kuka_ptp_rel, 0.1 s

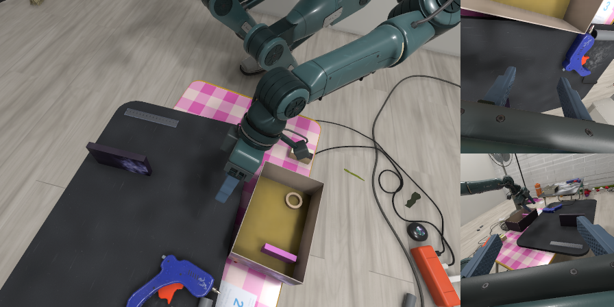R joints 11 33 -21 109 -74 48 -64, 441 -62 583, 29 96 -7, 96 -29 -3, 110. L joints 33 60 -37 74 -122 57 134, 541 515 428, 43 10 -90, 70 60 40, 62. Torso joints 17. Camera 669 667 875, -32 -40 -86, -85 52 8

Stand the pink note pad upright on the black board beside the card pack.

L: PTP_REL {A1 -1.91, A2 2.22, A3 0.61, A4 -0.63, A5 2.15, A6 -1.23, A7 -2.30}
